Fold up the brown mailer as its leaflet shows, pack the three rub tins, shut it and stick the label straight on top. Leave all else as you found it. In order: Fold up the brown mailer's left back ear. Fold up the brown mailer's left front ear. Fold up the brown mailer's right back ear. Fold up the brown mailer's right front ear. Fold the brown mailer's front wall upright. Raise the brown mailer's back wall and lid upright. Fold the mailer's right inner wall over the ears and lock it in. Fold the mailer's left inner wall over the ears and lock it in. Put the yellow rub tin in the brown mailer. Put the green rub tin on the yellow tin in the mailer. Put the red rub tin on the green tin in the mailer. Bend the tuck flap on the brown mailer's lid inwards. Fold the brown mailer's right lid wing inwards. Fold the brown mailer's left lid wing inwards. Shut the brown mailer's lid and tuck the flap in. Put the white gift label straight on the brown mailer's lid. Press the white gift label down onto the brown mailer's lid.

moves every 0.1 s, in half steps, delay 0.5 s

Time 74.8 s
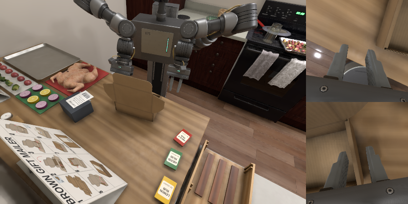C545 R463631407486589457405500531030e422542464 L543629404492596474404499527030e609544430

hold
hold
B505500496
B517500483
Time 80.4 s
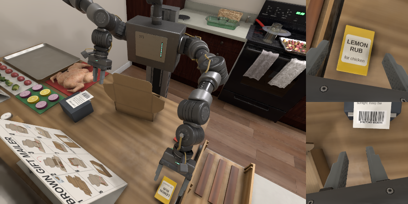C545 R438626405483592465409499542030e405540465 L526653290474583451412500547088e570586381

L500498500500500500460
L500498500500500500460
L500500500500500500460
L501500502500500500460
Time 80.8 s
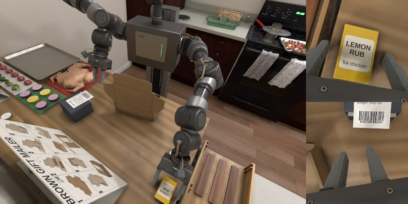C545 R438626405483592465409499542030e405540465 L525658288474583451412500547088e567590380

L501500502500500500460
L500498500500500500460
L500494500500500500490
L498476501500500500490
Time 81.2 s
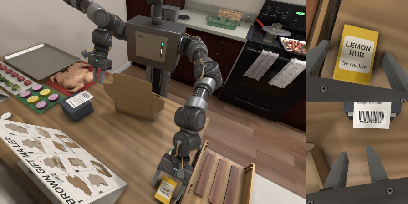C545 R438626405483592464409499542030e405540465 L525658288474583451412500547074e567590380

L500452500500500500490
L500422500
L501404502
L498410501
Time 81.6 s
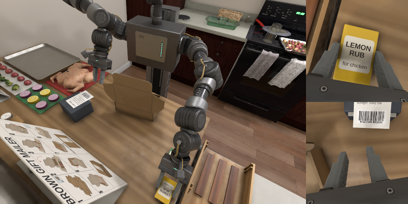C545 R438626405483592464409499542030e405540465 L525658288474583451412500547055e567590380

L498434501
L500466500
L502486499
hold
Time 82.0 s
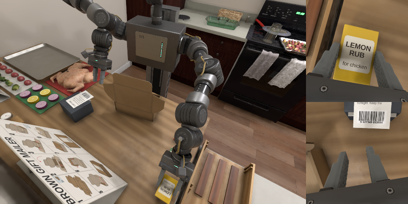C545 R438626405483592465409499542030e405540465 L525645288474583451412500547055e566582382

hold
hold
hold
B500500501
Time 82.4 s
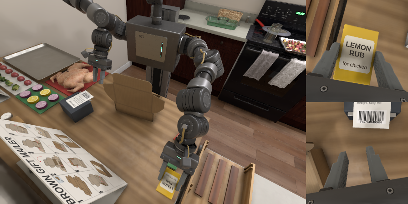C545 R438626405483592464409499542030e405540465 L525636288474583451412500547055e564578383

B500500509
B500500521
B500500528
R504498499 L506500501 B500500521
L500500500 B495500508
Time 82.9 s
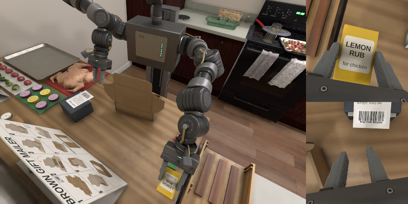C545 R438626405483592464409499542030e405540465 L525636288474583451412500547055e564578383

B481500500
B466500498
B457500499
B460500499
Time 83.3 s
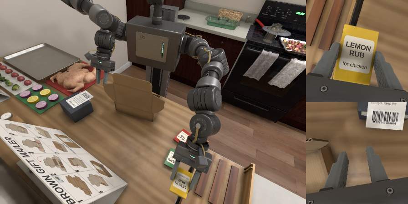C545 R445626400485592464407499536030e408540458 L540636289477583449409500541055e573578386

B471500500
hold
hold
hold
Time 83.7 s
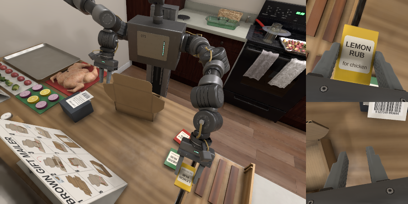C545 R447627410485592464407499537030e412540469 L541637299477583450409500542055e576577397

hold
hold
hold
hold
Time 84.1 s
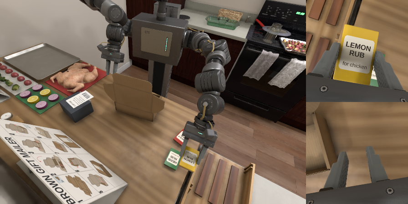C545 R450627417485592464407499537030e414540476 L544637306477583450409500542055e578578404

hold
hold
L502496503
hold
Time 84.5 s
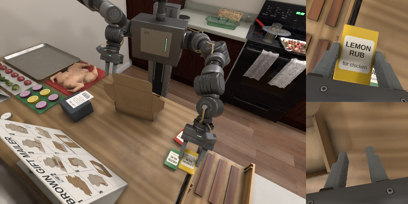C545 R451626419485592463407499536030e414540476 L545635308477583449409500542055e578578404

L498500508
L498504528
L497502560500498500500
L497496592
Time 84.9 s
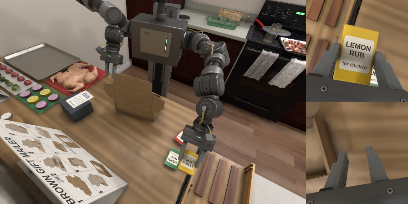C545 R450626418485592464407499537030e414540476 L544636307477583449409500542055e578578404

L496494612501498502500
L495496620501498502500
L492500619
L492502619502498499500
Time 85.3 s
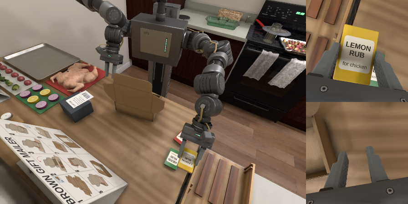C545 R450626418485592464407499537030e414540476 L544636314478583449409501541055e586575405

L493502621e543476524
L495500620502496499500e532474522
L495502620e524474520
L493502618503496501500
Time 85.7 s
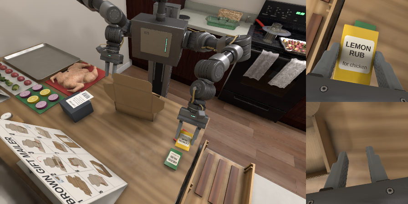C545 R450626418485592464407499537030e414540476 L543635334478582448408500539055e605569410

L485502617
L469500611
L444502596503496498500
L416502569e391456489
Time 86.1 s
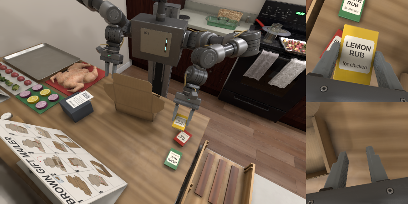C545 R450626418485592464407499537030e414540476 L542635358479582447407500538055e612565415

L393502546502496499500e368462488
L383502531e365472493
L384502526500496500500
L384500526
